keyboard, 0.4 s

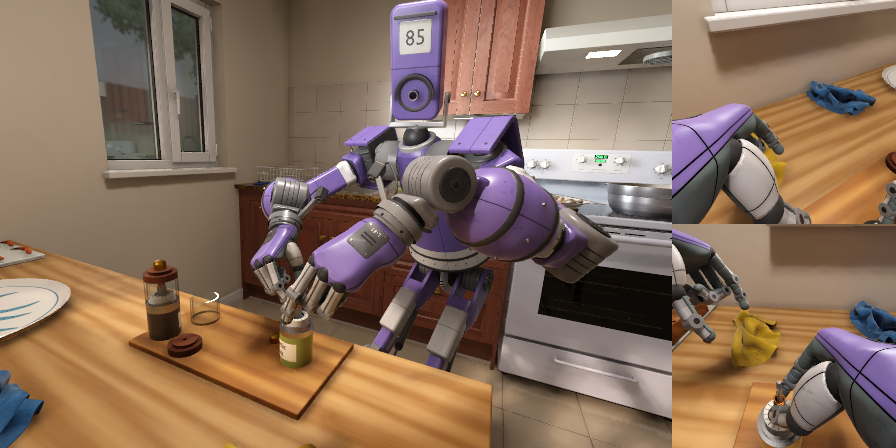R -62 244 514, 43 84 -33, -60 0 -80, 3, tips 16 33 124, 16 59 126, 7 45 63, -10 43 56. L -24 192 394, -39 87 31, 63 1 78, 47, tips 15 -4 124, 15 -89 125, 6 -44 74, -10 -40 66. Base. Camera 368, 1 21 98, 100 -3 0

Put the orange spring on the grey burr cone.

R> a2 r6 w2 e1 z12 thumb 0 -11 0 index -1 12 0 middle 0 0 2 ring 0 -1 4 L> x1
